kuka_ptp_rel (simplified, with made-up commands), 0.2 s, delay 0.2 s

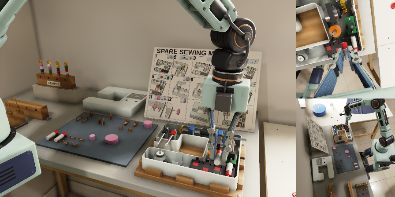R joints 59 40 20 94 -17 49 -47, 407 -372 102, -1 0 -100, 26 -97 -1, 13. Torso joints 360. Base. Camera -104 -544 449, 74 56 -37, 60 -80 -2

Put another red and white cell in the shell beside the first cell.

PTP_REL {A1 -0.30, A2 0.82, A3 -0.28, A4 -0.09, A5 -0.23, A6 -0.69, A7 0.23}
GRIP(0.1)
